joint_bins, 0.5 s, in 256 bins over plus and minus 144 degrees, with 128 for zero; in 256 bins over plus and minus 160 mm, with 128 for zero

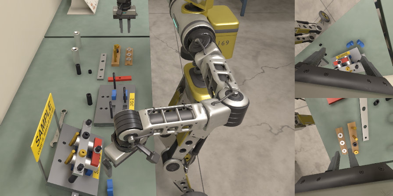R joints 96 87 -92 133 -88 93 -39, 300 -330 172, 0 -1 -100, 100 -10 0, 26. L joints 54 92 -48 82 106 -95 -61, 354 533 205, 6 -26 -96, 80 59 -11, 110. Torso joints 432. Base. Camera 355 1099 924, -9 -76 -65, -99 12 0

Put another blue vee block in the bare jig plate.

116 128 139 128 127 128 128 59 146 122 111 127 124 127 115 255 132 128 128 128
